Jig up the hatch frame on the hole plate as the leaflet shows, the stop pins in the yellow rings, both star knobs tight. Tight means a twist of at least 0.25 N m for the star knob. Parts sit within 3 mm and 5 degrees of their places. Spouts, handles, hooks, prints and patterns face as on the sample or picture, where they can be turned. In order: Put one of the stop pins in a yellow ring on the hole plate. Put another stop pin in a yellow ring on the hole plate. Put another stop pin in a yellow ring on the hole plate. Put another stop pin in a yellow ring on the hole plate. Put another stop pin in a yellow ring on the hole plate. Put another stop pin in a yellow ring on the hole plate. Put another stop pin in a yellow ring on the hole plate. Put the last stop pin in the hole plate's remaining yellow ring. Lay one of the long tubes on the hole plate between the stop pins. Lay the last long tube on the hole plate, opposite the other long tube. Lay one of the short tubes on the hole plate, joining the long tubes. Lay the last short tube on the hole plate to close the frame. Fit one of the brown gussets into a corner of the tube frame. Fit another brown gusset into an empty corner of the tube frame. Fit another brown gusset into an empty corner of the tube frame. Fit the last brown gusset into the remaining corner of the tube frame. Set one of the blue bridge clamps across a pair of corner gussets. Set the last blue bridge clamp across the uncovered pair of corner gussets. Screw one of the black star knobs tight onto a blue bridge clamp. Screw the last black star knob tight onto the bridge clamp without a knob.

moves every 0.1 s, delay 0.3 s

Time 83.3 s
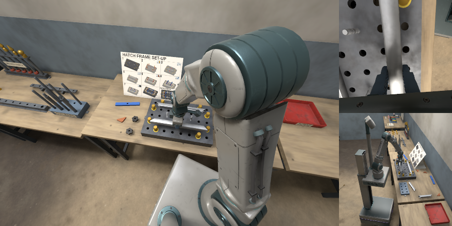C556 R511656334500600500483500401025e525527282 E526556

R498507500
R498513500
R499515500
R500516499500499500500
R500515499
R500511499
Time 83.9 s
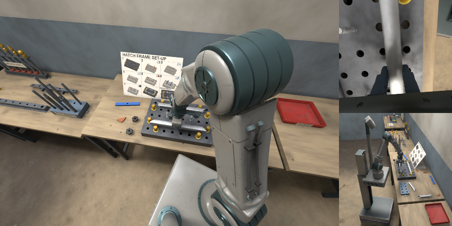C556 R511662334500600500483500401025e523530286 E526556

R500506500
R500502499
hold
hold
hold
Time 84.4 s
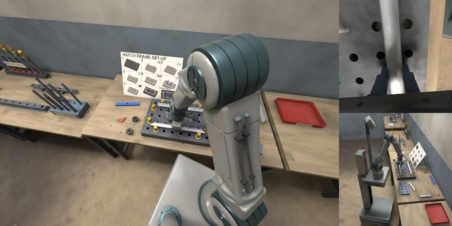C556 R511667334500600500484500401025e522532290 E526556

R501500500
R501501500500500500511
hold
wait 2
R501493500
R503480500e504490484
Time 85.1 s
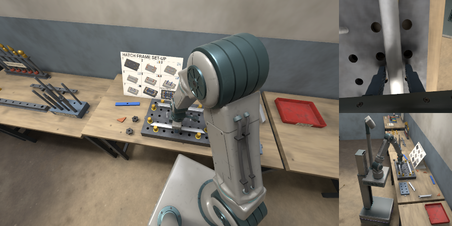C556 R511667334500600500483500401036e522532290 E526556

R516472502500499500500
R537471504500496500500
R556479507500495500500
R565487508500495500500
R566495508500495500500
